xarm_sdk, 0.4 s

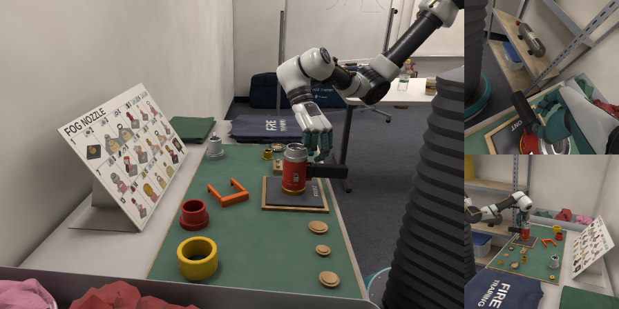R 453 -270 140, 0 0 -100, 25 97 0, 19, tips 15 28 124, 24 61 125, 6 63 125, -10 40 66, -22 39 60. Base. Camera 1087 192 490, -55 -72 -42, -79 62 -2
arm.set_servo_cartesian([452.9, -270.4, 139.7, 180.0, 0.0, 165.7])
arm.set_gripper_position(167)
arm.move_thumb(15.2, 28.1, 124.3)
arm.move_index(23.9, 61.2, 125.4)
arm.move_middle(6.4, 62.8, 125.4)
arm.move_ring(-9.9, 40.3, 66.1)
arm.move_little(-21.7, 39.0, 59.5)
base.move(0.0, 0.0, 0.0)

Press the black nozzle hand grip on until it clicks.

arm.set_servo_cartesian([452.2, -270.7, 138.5, 180.5, 0.1, 165.9])
arm.set_gripper_position(46)
arm.move_thumb(15.3, 34.5, 124.3)
arm.move_index(23.9, 52.3, 125.6)
arm.move_middle(6.4, 54.7, 125.5)
arm.move_ring(-9.9, 40.2, 66.2)
arm.move_little(-21.2, 39.1, 58.8)
base.move(-0.1, 0.1, 0.0)
